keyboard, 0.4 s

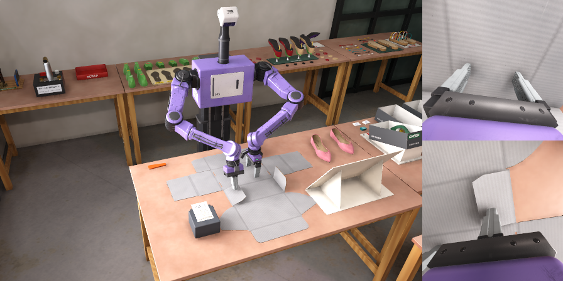R 138 1219 1377, 11 95 -30, -94 -1 -35, 0. L 248 1241 1549, 0 100 0, -35 0 94, 94. Base. Camera 1255, 1 56 83, 100 -1 0

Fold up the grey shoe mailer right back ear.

R> a67 r5 w76 i14 j5
